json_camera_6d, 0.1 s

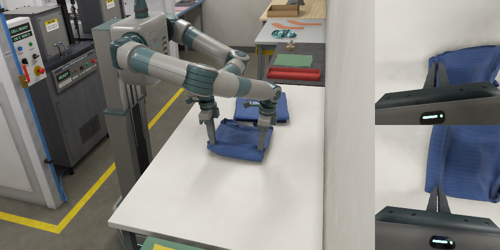R 314 93 1449, -3 86 52, 33 -48 81, 4. L 114 71 1516, 17 87 45, 33 -48 81, 8. Base. Camera 1687, -7 -87 -49
{"right": {"position": [0.314, 0.093, 1.449], "rotation": [-0.945, -0.190, 0.267, 0.327, -0.481, 0.814], "gripper": 0.004}, "left": {"position": [0.114, 0.071, 1.516], "rotation": [-0.929, -0.010, 0.370, 0.328, -0.484, 0.811], "gripper": 0.008}, "base": [0.000, 0.000, 0.000]}

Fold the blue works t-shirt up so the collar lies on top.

{"right": {"position": [0.315, 0.064, 1.442], "rotation": [-0.945, -0.191, 0.266, 0.326, -0.481, 0.814], "gripper": 0.000}, "left": {"position": [0.115, 0.043, 1.510], "rotation": [-0.929, -0.013, 0.369, 0.329, -0.486, 0.810], "gripper": 0.007}, "base": [0.000, 0.000, 0.000]}
